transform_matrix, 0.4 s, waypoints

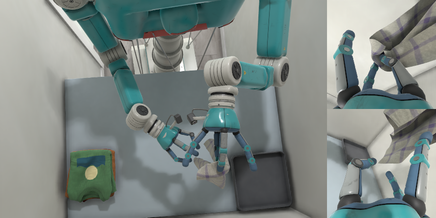R 526 -9 1051, 67 74 -8, 74 -67 0, 34, tips 0 -24 123, 91 0 113, 0 24 123, -96 0 108. L 548 17 1327, 98 -22 0, 0 1 -100, 0, tips 0 3 125, 75 0 122, 0 -9 125, -76 0 122. Base. Camera 482 -100 1932, -13 2 -99, 16 99 0
right matrix: 0.052 0.741 0.670 0.526 0.059 -0.672 0.738 -0.009 0.997 0.002 -0.079 1.051; gripper: 0.034; thumb: 0.000 -0.024 0.123; index: 0.091 0.000 0.113; middle: 0.000 0.024 0.123; ring: -0.096 0.000 0.108
left matrix: -0.221 0.000 0.975 0.548 -0.975 0.007 -0.221 0.017 -0.007 -1.000 -0.001 1.327; gripper: 0.000; thumb: 0.000 0.003 0.125; index: 0.075 0.000 0.122; middle: 0.000 -0.009 0.125; ring: -0.076 0.000 0.122
base: 0.000 0.000 0.000

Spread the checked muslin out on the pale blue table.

right matrix: 0.030 0.756 0.654 0.540 0.039 -0.655 0.755 0.006 0.999 0.003 -0.049 1.052; gripper: 0.035; index: 0.094 0.000 0.110; ring: -0.097 0.000 0.109
left matrix: -0.221 0.001 0.975 0.548 -0.975 0.008 -0.221 0.017 -0.007 -1.000 -0.001 1.326; thumb: 0.000 -0.034 0.090; middle: 0.000 0.035 0.073; ring: -0.075 0.000 0.122
base: 0.000 0.000 0.001
